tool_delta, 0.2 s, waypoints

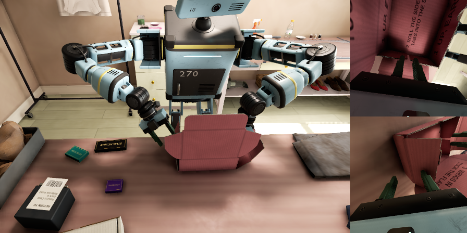R -24 575 596, 54 81 -24, 84 -54 6, 62. L 260 611 611, -15 99 0, -6 -1 100, 23. Base. Camera 687, 1 61 79, 100 -1 0

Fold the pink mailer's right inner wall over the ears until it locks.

R504513517508500498500 L497500508503500500503 B500500500
